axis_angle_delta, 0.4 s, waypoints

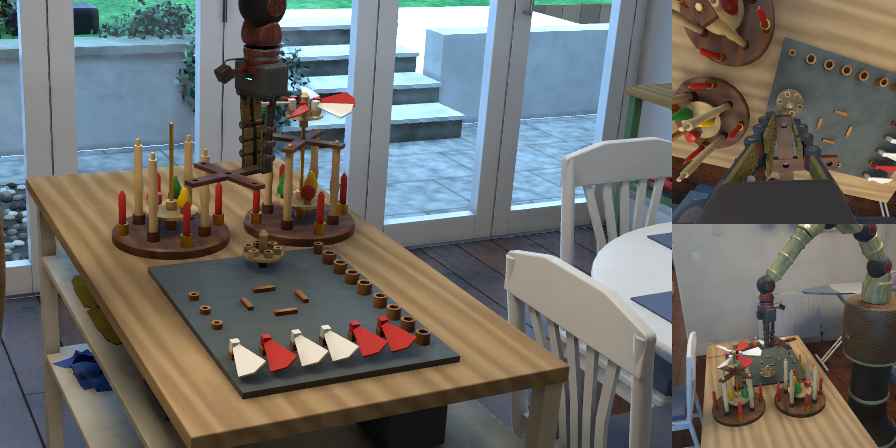R 696 36 1011, 1 -1 -100, 13 -99 1, 23. Base. Camera -308 -1543 1561, 56 75 -33, 81 -58 5

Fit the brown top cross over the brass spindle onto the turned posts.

position: -0.2 13.9 5.7; rotation: 0.00 0.03 1.00 14.5; gripper: 1.6
base: 0.0 0.0 0.0
